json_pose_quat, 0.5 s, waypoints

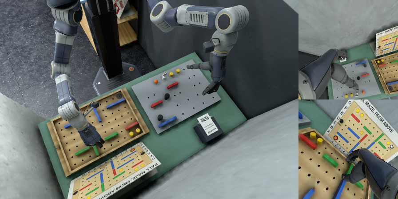R 578 -354 106, 2 3 -100, 99 15 2, 45, tips 15 17 125, 24 77 125, 7 77 125, -10 40 66, -21 39 59. L 648 96 464, -30 -29 -91, -93 -13 34, 96, tips 15 12 123, 21 -106 124, 4 -106 125, -13 -107 122, -28 -104 102. Base. Camera 808 -269 1035, -29 26 -92, 50 86 8
{"right": {"position": [0.578, -0.354, 0.106], "rotation": [0.003, -0.653, -0.757, -0.018], "gripper": 0.045, "thumb": [0.015, 0.017, 0.125], "index": [0.024, 0.077, 0.125], "middle": [0.007, 0.077, 0.125], "ring": [-0.010, 0.040, 0.066], "little": [-0.021, 0.039, 0.059]}, "left": {"position": [0.648, 0.096, 0.464], "rotation": [0.212, 0.750, -0.626, -0.021], "gripper": 0.096, "thumb": [0.015, 0.012, 0.123], "index": [0.021, -0.106, 0.124], "middle": [0.004, -0.106, 0.125], "ring": [-0.013, -0.107, 0.122], "little": [-0.028, -0.104, 0.102]}, "base": [0.000, 0.000, 0.000]}

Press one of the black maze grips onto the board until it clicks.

{"right": {"position": [0.561, -0.161, 0.110], "rotation": [0.004, -0.506, -0.862, -0.010], "thumb": [0.015, 0.016, 0.125], "ring": [-0.010, 0.040, 0.065]}}
